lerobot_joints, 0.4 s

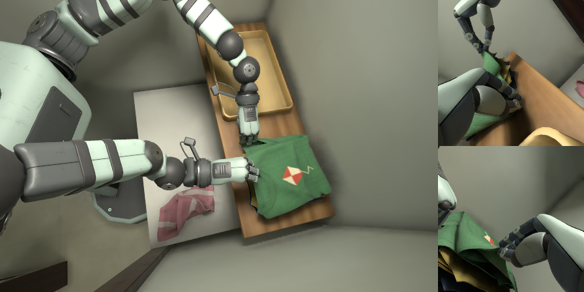R joints 146 -9 29 114 31 52 18, 600 -23 466, 73 14 -67, 66 12 74, 0, tips 13 29 104, 19 39 104, 3 37 105, -11 38 102. L joints 116 36 52 85 11 -34 -86, 580 84 377, 9 -26 -96, -29 91 -28, 0, tips 11 -32 105, 16 -43 105, 3 -41 107, -10 -38 102. Torso joints 843. Base. Camera 482 -149 965, 5 33 -94, 99 14 10
{"right_j1.pos": 146.3, "right_j2.pos": -9.1, "right_j3.pos": 28.6, "right_j4.pos": 114.4, "right_j5.pos": 31.4, "right_j6.pos": 51.8, "right_j7.pos": 18.3, "right_grip.pos": 0, "right_thumb_x.pos": 12.7, "right_thumb_y.pos": 28.7, "right_thumb_z.pos": 103.7, "right_index_x.pos": 18.5, "right_index_y.pos": 39.4, "right_index_z.pos": 104.4, "right_middle_x.pos": 3.0, "right_middle_y.pos": 37.4, "right_middle_z.pos": 104.9, "right_ring_x.pos": -10.9, "right_ring_y.pos": 38.4, "right_ring_z.pos": 102.1, "left_j1.pos": 116.3, "left_j2.pos": 35.8, "left_j3.pos": 52.4, "left_j4.pos": 84.6, "left_j5.pos": 10.6, "left_j6.pos": -34.0, "left_j7.pos": -85.8, "left_grip.pos": 0, "left_thumb_x.pos": 11.2, "left_thumb_y.pos": -32.4, "left_thumb_z.pos": 104.9, "left_index_x.pos": 15.9, "left_index_y.pos": -42.8, "left_index_z.pos": 105.3, "left_middle_x.pos": 3.4, "left_middle_y.pos": -40.8, "left_middle_z.pos": 106.5, "left_ring_x.pos": -10.4, "left_ring_y.pos": -38.5, "left_ring_z.pos": 102.4, "t1.pos": 843.0, "forward.pos": 0.0, "left.pos": 0.0, "turn_left.pos": 0.0}

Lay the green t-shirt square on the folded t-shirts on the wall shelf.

{"right_j1.pos": 147.9, "right_j2.pos": -8.6, "right_j3.pos": 28.1, "right_j4.pos": 113.4, "right_j5.pos": 28.6, "right_j6.pos": 48.8, "right_j7.pos": 15.9, "right_grip.pos": 0, "right_thumb_x.pos": 12.9, "right_thumb_y.pos": 33.5, "right_thumb_z.pos": 102.5, "right_index_x.pos": 17.5, "right_index_y.pos": 35.1, "right_index_z.pos": 102.5, "right_middle_x.pos": 3.3, "right_middle_y.pos": 35.4, "right_middle_z.pos": 103.6, "right_ring_x.pos": -10.9, "right_ring_y.pos": 38.3, "right_ring_z.pos": 102.1, "left_j1.pos": 116.3, "left_j2.pos": 35.8, "left_j3.pos": 52.4, "left_j4.pos": 84.6, "left_j5.pos": 10.6, "left_j6.pos": -34.0, "left_j7.pos": -85.8, "left_grip.pos": 1, "left_thumb_x.pos": 14.0, "left_thumb_y.pos": -51.2, "left_thumb_z.pos": 97.2, "left_index_x.pos": 16.3, "left_index_y.pos": -32.0, "left_index_z.pos": 100.7, "left_middle_x.pos": 4.1, "left_middle_y.pos": -32.8, "left_middle_z.pos": 102.4, "left_ring_x.pos": -10.4, "left_ring_y.pos": -38.4, "left_ring_z.pos": 102.3, "t1.pos": 843.0, "forward.pos": 0.0, "left.pos": 0.0, "turn_left.pos": 0.0}
